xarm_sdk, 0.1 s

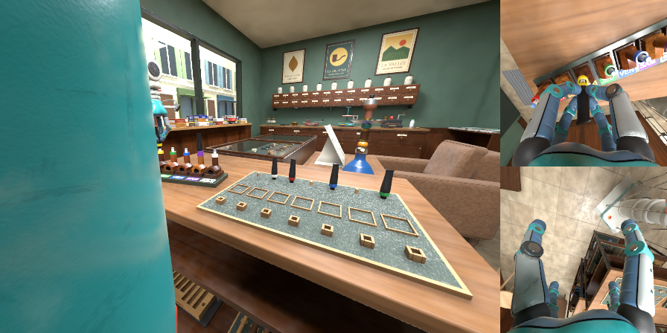R 341 -299 1128, 0 0 -100, 0 100 0, 126, tips 0 -73 123, 72 0 123, 0 72 123, -72 0 123. L 160 754 993, 2 -2 -100, 90 -43 3, 15, tips 0 13 122, 14 0 122, 0 -15 123, -13 0 123. Base. Head 58 16. Camera 126 80 1065, 50 82 -28, 85 -53 0
right.set_servo_cartesian([340.9, -298.8, 1128.1, 179.7, -0.2, -179.9])
right.set_gripper_position(850)
right.move_thumb(0.0, -72.6, 123.2)
right.move_index(72.4, 0.0, 123.3)
right.move_middle(0.0, 72.4, 123.3)
right.move_ring(-72.4, 0.0, 123.3)
left.set_servo_cartesian([159.6, 754.2, 992.7, 178.5, 0.4, 64.3])
left.set_gripper_position(98)
left.move_thumb(0.0, 13.4, 122.3)
left.move_index(14.0, 0.0, 122.4)
left.move_middle(0.0, -14.6, 122.6)
left.move_ring(-13.3, 0.0, 122.9)
base.move(0.0, 0.0, 0.0)
head.move(58.3, 16.5)

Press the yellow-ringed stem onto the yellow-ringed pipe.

right.set_servo_cartesian([341.0, -298.9, 1128.0, 179.7, -0.2, -179.9])
left.set_servo_cartesian([160.1, 754.2, 992.5, 178.4, 0.3, 64.3])
left.set_gripper_position(0)
left.move_thumb(0.0, 6.7, 119.4)
left.move_index(4.3, 0.0, 117.7)
left.move_middle(-1.0, -5.4, 118.4)
left.move_ring(-2.3, 0.0, 117.3)
base.move(0.0, 0.1, 0.0)
